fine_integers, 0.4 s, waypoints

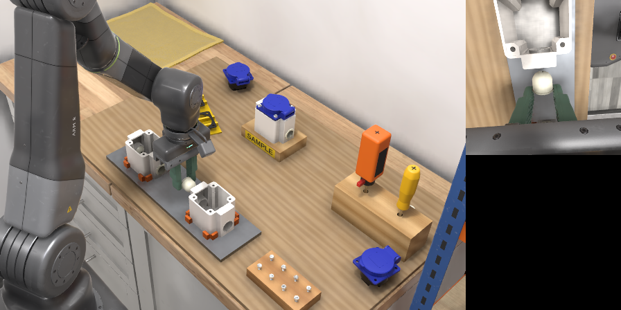R 415 82 74, -1 -1 -100, -100 -1 1, 27. Base. Camera -132 -690 991, 49 56 -67, 75 -66 1
41537,8159,7437,22298,-22009,-11,2663,0,0,0

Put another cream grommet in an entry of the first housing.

41566,8133,5145,22321,-22046,5,1,-6,23,4
